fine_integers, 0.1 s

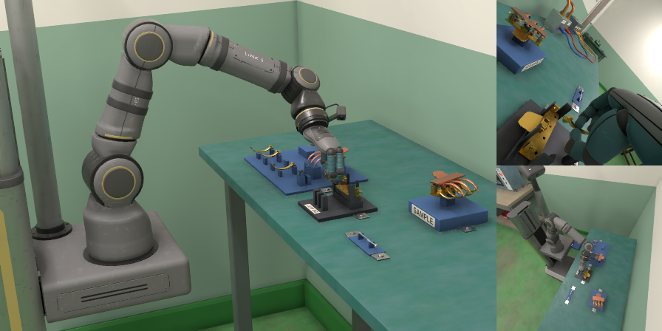R 446 -184 853, 1 -21 -98, -8 -97 21, 0, tips 15 31 90, 16 46 92, 6 36 58. Base. Camera -163 -1524 1399, 30 90 -32, 94 -33 -5
44629,-18377,85305,29275,-1215,223,0,1473,3097,9046,1554,4578,9204,569,3642,5794,0,0,0

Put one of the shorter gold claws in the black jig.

44832,-19974,83896,29168,-1119,669,0,1493,3343,8956,1574,4330,9087,563,3640,5781,7,18,-1
